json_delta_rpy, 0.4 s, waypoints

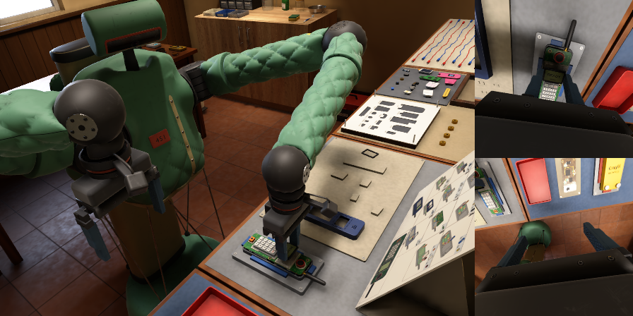R 529 -439 259, 0 0 -100, 0 -100 0, 110. L 675 -190 57, 0 0 -100, -5 -100 0, 39. Camera 954 -671 659, -53 65 -54, 81 57 -11

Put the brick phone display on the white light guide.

{"right": {"position": {"x": 0.0, "y": 0.4, "z": 0.2}}, "left": {"position": {"x": -0.1, "y": -1.5, "z": -0.4}, "rotation": {"roll": -0.1, "pitch": 0.0, "yaw": 0.0}, "grip": 0.32}}
